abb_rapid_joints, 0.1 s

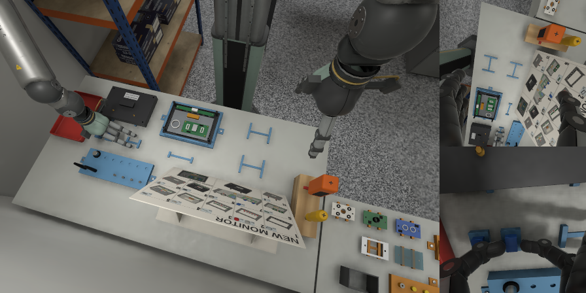R joints 71 54 -121 87 -43 -8 32, 438 -388 14, 0 1 -100, -1 100 1, 18, tips 0 -18 129, 23 102 130, 0 17 130, -23 103 129. L joints 129 55 -123 136 -75 15 -2, 382 260 372, -1 1 -100, 98 19 -1, 126, tips 0 76 145, 23 -74 147, 0 -74 147, -23 -74 147. Torso joints 924. Base. Camera 642 134 789, -33 -11 -94, -27 96 -2
T_ROB_R: MoveAbsJ [71.4,54.2,-121.3,87.0,-42.7,-8.3,31.8], vmax, fine, tool0;
T_ROB_R: g_MoveTo 17.9;
T_ROB_R: Set_thumb [0.0,-18.4,129.2];
T_ROB_R: Set_index [23.0,101.5,130.2];
T_ROB_R: Set_middle [0.0,17.2,130.5];
T_ROB_R: Set_ring [-23.0,102.8,129.1];
T_ROB_L: MoveAbsJ [128.7,55.1,-122.7,136.4,-75.5,15.0,-2.3], vmax, fine, tool0;
T_ROB_L: g_MoveTo 126.1;
T_ROB_L: Set_thumb [0.0,75.7,144.9];
T_ROB_L: Set_index [23.0,-74.1,146.5];
T_ROB_L: Set_middle [0.0,-74.1,146.5];
T_ROB_L: Set_ring [-23.0,-74.1,146.5];
Set_torso [924.3];
Set_base [0.0,0.0,0.0];

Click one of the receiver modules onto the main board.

T_ROB_R: g_MoveTo 12.6;
T_ROB_R: Set_thumb [0.0,-14.9,129.2];
T_ROB_R: Set_index [23.0,102.7,129.5];
T_ROB_R: Set_middle [0.0,13.7,130.5];
T_ROB_R: Set_ring [-23.0,103.0,129.1];
T_ROB_L: MoveAbsJ [128.7,55.1,-122.7,136.3,-75.5,15.1,-2.3], vmax, fine, tool0;
